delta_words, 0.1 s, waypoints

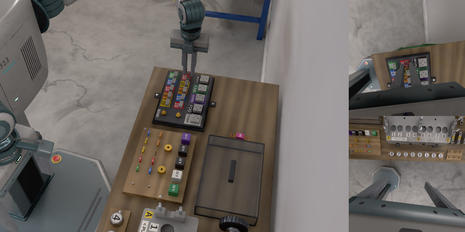R -300 768 416, 0 100 0, -32 0 -95, 128. L 55 1048 1078, 0 100 0, 98 0 -21, 17. Camera 1085, 0 77 64, 100 0 0

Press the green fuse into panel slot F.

R right 0 tipaway 0 L left 19 up 21 near 42 tipaway 0 open 1
